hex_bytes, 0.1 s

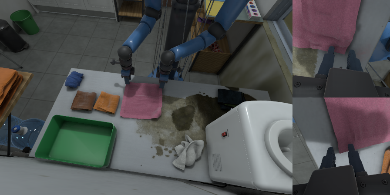R -106 757 517, -2 99 -10, -15 -10 -98, 30. L 120 753 486, -2 100 -9, 10 9 99, 30. Base. Camera 1540, 2 89 46, 100 -2 0

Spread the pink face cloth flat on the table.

800800800800800800AED7FB7A17E47CB80672BAE5800800800
